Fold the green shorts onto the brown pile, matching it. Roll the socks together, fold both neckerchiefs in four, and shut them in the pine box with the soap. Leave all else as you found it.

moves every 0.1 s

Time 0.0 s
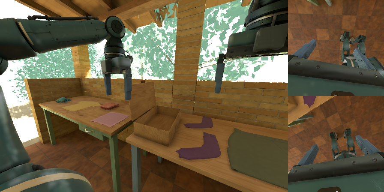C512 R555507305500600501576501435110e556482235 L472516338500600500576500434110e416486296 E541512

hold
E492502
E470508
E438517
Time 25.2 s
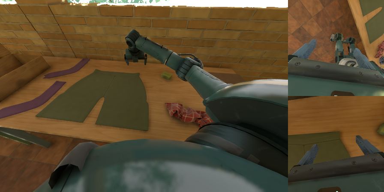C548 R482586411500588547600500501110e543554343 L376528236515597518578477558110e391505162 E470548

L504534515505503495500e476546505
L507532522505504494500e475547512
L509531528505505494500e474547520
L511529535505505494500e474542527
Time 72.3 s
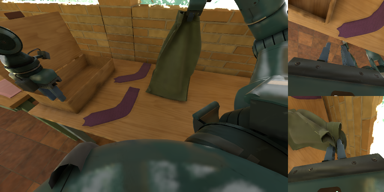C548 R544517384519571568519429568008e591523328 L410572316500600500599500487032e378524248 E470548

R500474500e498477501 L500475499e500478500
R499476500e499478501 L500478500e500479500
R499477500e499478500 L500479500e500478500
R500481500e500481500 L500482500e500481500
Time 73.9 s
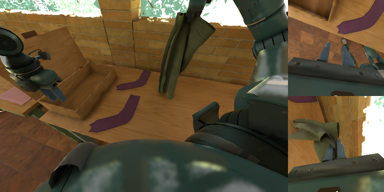C548 R544518384519571568519429568008e591524328 L410573316500600500599500487032e378524248 E470548

R500494500 L499495499e500495500
R500495499 L499495500e500495500
R500495499 L500496500e500496500
R500495500 L500497500e500497500
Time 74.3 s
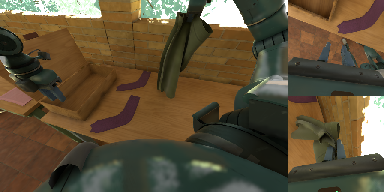C548 R544518384519571568519429568008e591524328 L410573316500600500599500487032e378524248 E470548

R500496500 L500497500e500497500
R500497500 L500497500
R500498499
hold
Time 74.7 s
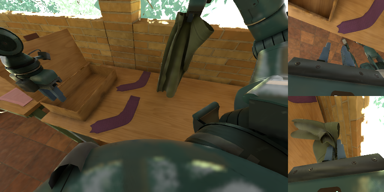C548 R544518384519571568519429568008e591524328 L410573316500600500599500487032e378524248 E470548

hold
hold
hold
B499500498
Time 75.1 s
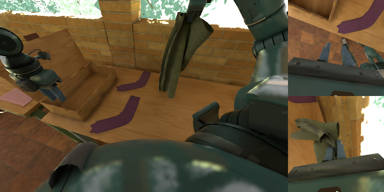C548 R544518384519571568519429568008e591524328 L410572316500600500599500487032e378524248 E470548

B498500491
B497500480
B495501468
B493502457
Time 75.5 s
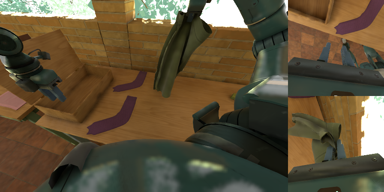C548 R544518384519571568519429568008e591524327 L410572316500600500599500487032e378524248 E470548

B492502447
B491502439
R500499500 B489502432
B488503428
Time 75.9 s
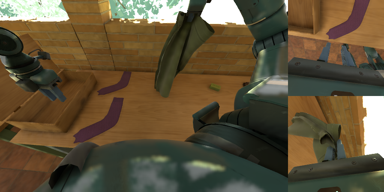C548 R544518384519571568519429568008e591524327 L410573316500600500599500487032e378524248 E470548

B488503424
B488503421
B488503420
B488503422
